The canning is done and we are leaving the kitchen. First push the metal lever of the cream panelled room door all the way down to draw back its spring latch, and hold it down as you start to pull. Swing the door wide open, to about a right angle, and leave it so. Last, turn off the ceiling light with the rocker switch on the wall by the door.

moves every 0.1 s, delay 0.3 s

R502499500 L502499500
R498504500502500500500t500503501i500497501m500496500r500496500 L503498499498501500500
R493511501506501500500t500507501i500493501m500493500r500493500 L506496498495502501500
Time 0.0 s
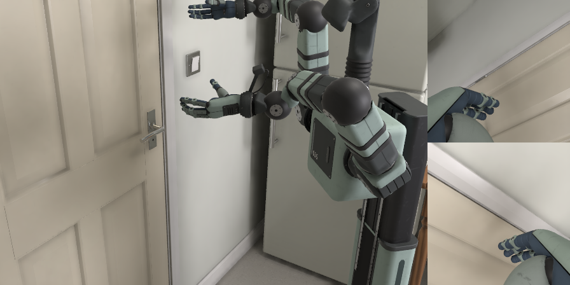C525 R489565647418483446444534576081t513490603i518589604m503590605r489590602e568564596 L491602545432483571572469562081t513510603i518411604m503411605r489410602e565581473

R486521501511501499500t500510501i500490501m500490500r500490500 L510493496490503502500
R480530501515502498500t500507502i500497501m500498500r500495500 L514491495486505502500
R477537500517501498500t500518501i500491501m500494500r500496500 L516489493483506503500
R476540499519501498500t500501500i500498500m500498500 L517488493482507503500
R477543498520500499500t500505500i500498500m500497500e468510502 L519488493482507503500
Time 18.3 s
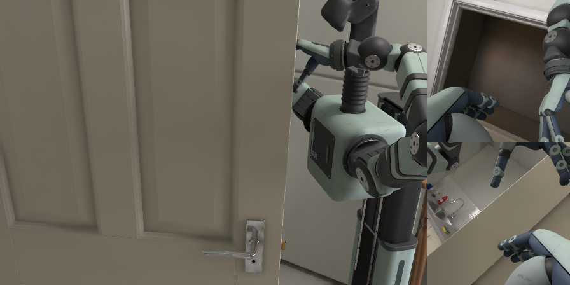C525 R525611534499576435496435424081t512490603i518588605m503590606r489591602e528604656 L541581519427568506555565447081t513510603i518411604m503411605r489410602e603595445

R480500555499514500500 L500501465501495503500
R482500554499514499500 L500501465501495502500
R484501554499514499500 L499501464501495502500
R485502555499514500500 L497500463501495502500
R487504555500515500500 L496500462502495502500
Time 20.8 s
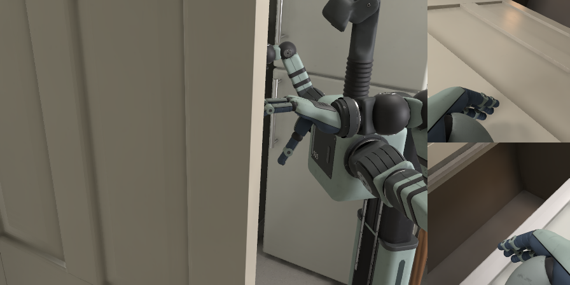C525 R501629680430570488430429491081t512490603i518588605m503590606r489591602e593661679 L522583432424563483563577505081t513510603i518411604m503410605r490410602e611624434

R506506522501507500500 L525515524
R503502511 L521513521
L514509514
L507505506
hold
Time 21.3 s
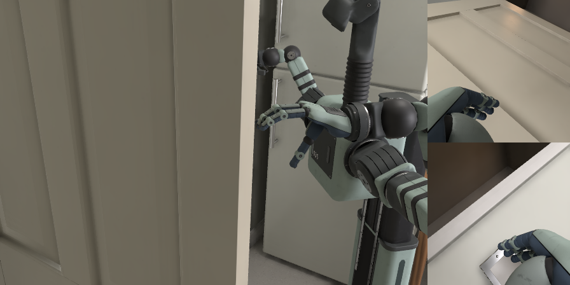C525 R505634698429571503429429503081t512490603i518588605m503590606r489591602e597662677 L531588441424563483563577506081t513510603i518411604m503410605r490410602e615630434

hold
hold
hold
hold
R500500500 L501500499
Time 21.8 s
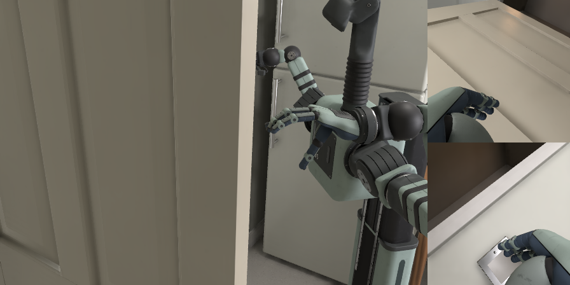C525 R505634699429571503429429503081t512490603i518588605m503590606r489591602e597662677 L534590444425563483563577507081t513510603i518411604m503410605r490410602e616631434

L501500498
R500500500 L501500497
R500500500
hold
L500500500
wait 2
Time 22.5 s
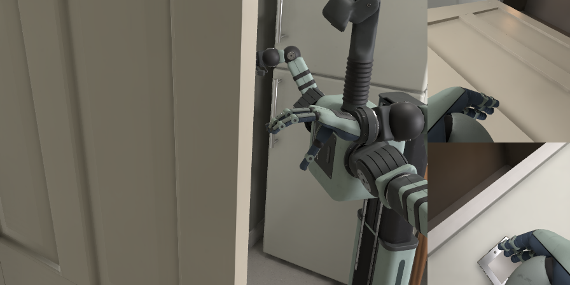C525 R505634699429571503429429503081t512490603i518588605m503590606r489591602e597662677 L534590443425563483563577507081t513510603i518411604m503410605r490410602e616631434

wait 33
R499499501
R493499504
R485499508
R481499510
R480499511
R484499510
R488499508
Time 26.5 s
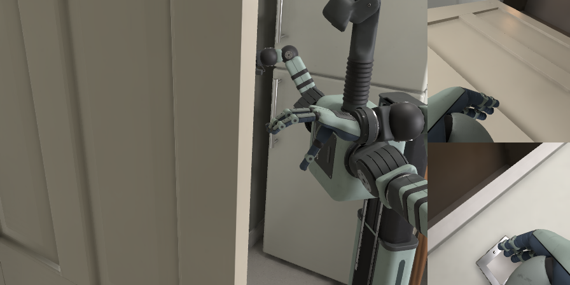C525 R500634701429571503429429503081t512490603i518588605m503590606r489591602e594660679 L534590443425563483563577507081t513510603i518411604m503410605r490410602e616631434

R491499506
R494499504500501501500
R503499498
R513497491
R522493485
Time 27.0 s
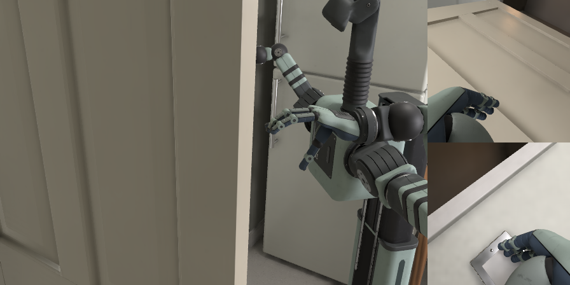C525 R493634705429571503429429503081t512490603i518588605m503590606r490590603e590657681 L534590443425563483563577506081t513510603i518411604m503410605r490410602e616631434

R527488482
R528483482
R525481484e514491499
R518483488e515489499
R512487491e512491499
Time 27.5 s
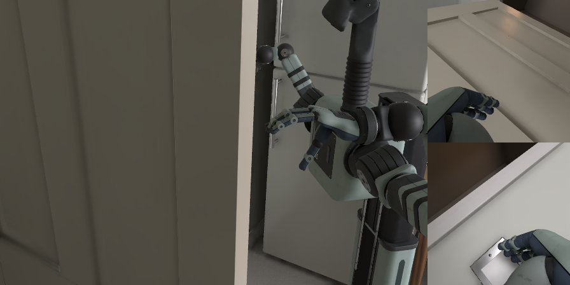C525 R503629698429570504430429504081t512490603i518588605m503590606r490590603e595659679 L534590443425563483563577507081t513510603i518411604m503410605r490410602e616631434

R507493495e506494500
hold
hold
hold
hold
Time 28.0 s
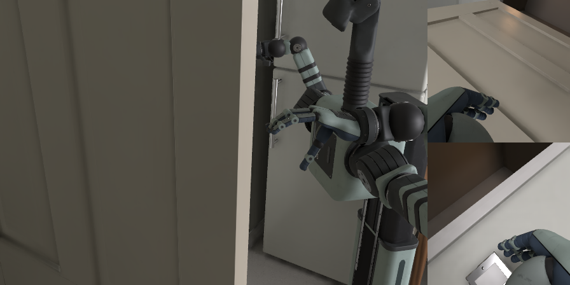C525 R509624695429570504430429504081t512490603i518588605m503590606r490590603e600656679 L534590443425563483563577507081t513510603i518411604m503410605r490410602e616631434

R500499500
hold
hold
hold
hold
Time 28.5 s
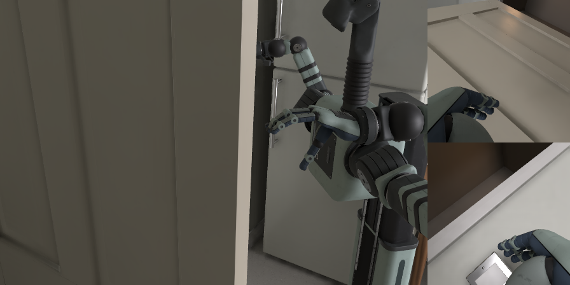C525 R509624695429570504430429504081t512490603i518588605m503590606r490590603e600656679 L534590443425563483563577506081t513510603i518411604m503410605r490410602e616631434

hold
hold
hold
hold
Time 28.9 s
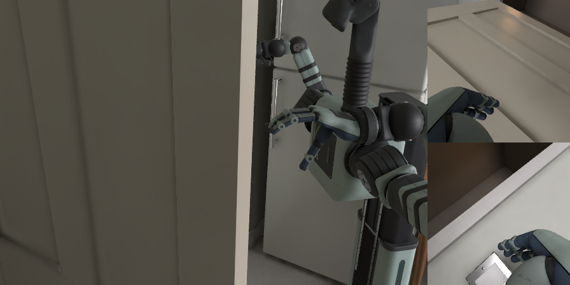C525 R509624695429570504430429504081t512490603i518588605m503590606r490590603e600656679 L534590443425563483563577506081t513510603i518411604m503410605r490410602e616631434

hold
hold
hold
hold
hold
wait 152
done
